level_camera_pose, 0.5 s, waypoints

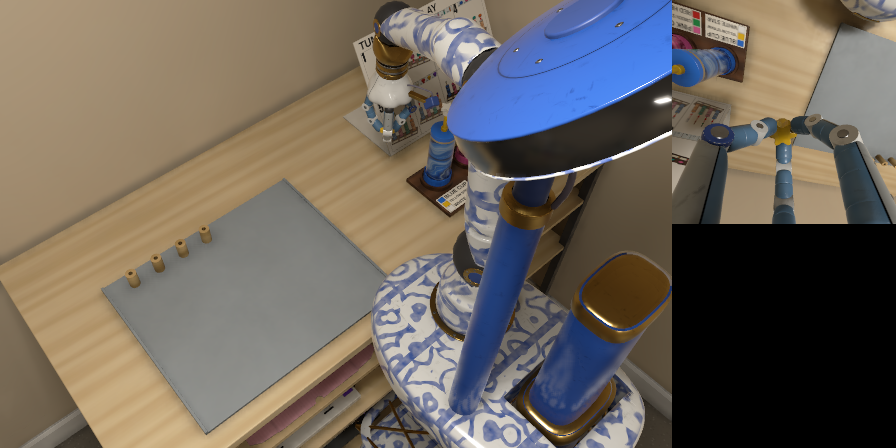R 86 948 984, -1 100 0, -91 -1 -42, 18, tips 0 -16 144, 15 8 146, -16 9 146. Base. Camera 2084, -1 79 62, 100 2 0
R522737496499600500409499458018t500500500i500500500m500500500 B500500500

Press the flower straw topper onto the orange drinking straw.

R546734516500600501409500458004t500517490i472487481m530487480
